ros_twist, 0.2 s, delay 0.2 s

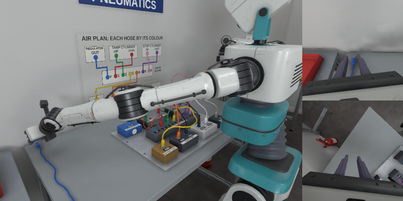R 401 -439 172, 0 0 -100, -46 89 0, 36. L 684 650 32, 79 14 -60, 17 -98 0, 36. Base. Camera -166 798 462, 67 -66 -33, -70 -71 1

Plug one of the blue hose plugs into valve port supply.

right_twist: {linear: {x: 0.000, y: 0.000, z: 0.000}, angular: {x: 0.00, y: 0.00, z: 0.00}}
right_gripper: {position: 0.036}
left_twist: {linear: {x: -0.001, y: 0.001, z: -0.033}, angular: {x: 0.00, y: 0.00, z: 0.00}}
left_gripper: {position: 0.036}
cmd_vel: {linear: {x: 0.000, y: 0.000}, angular: {z: 0.00}}
